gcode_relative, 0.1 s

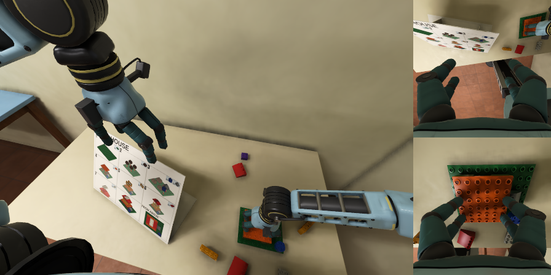R 325 -120 51, 0 0 -100, 3 -100 0, 66, tips 19 -40 131, 19 42 131, -19 42 131, -19 -39 131. L 300 210 454, 0 0 -100, -17 -99 0, 89, tips 19 53 131, 19 -52 131, -19 -52 131, -19 52 131. Base. Head 14 49. Camera 125 20 710, 64 16 -75, 24 -97 0

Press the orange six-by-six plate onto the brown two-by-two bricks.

T1 G91 G1 X-0.1 Y0.4 Z-0.2 A1.0 B0.2 C0.0 S51.0
T2 G91 G1 X-0.3 Y0.3 Z0.0
